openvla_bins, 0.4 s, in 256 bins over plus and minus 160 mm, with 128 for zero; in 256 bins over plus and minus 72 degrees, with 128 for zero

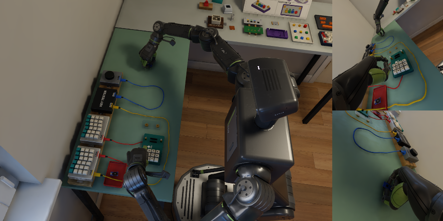R -96 -250 1520, -6 57 82, -65 60 -46, 6, tips 18 31 106, 19 61 107, 7 44 70, -10 40 62, -21 39 56. L -98 214 1112, -4 41 91, 3 91 -41, 0, tips 33 -78 94, 29 -110 121, 6 -40 64, -10 -38 59, -22 -38 55. Base. Camera 1140, 4 -55 -84

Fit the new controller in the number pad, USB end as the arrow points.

129 118 113 128 128 128 6 128 128 128 128 127 128 128 128 127 128 129 127 128 128 127 128 128 128 128 128 128 0 128 128 128 128 128 128 128 128 128 128 128 128 128 128 128 128 128 128
